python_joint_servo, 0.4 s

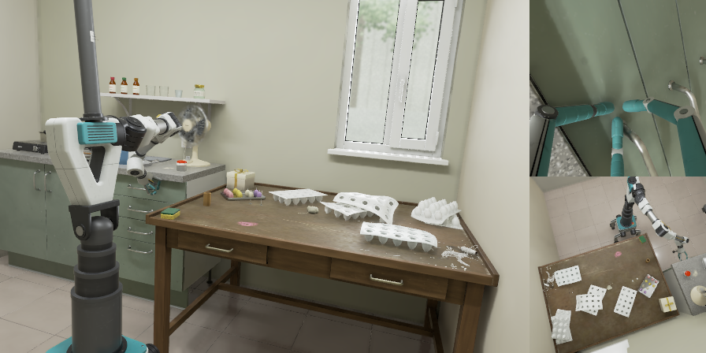R joints -52 103 22 74 -140 52 162, 472 -876 4, 18 -80 -57, 71 51 -48, 14, tips 0 -12 198, 13 7 199, -12 7 199. Torso joints 261. Base. Camera -987 913 509, 39 -91 -17, -91 -40 7
arm.servo_j([-0.916, 1.806, 0.386, 1.291, -2.440, 0.914, 2.833])
arm.gripper.move(0.014)
arm.move_thumb(0.000, -0.012, 0.198)
arm.move_index(0.013, 0.007, 0.199)
arm.move_middle(-0.012, 0.007, 0.199)
torso.move(0.261)
base.move(0.000, 0.000, 0.000)

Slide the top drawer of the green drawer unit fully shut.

arm.servo_j([-0.950, 1.821, 0.395, 1.242, -2.416, 0.870, 2.822])
arm.gripper.move(0.017)
arm.move_thumb(0.000, -0.016, 0.200)
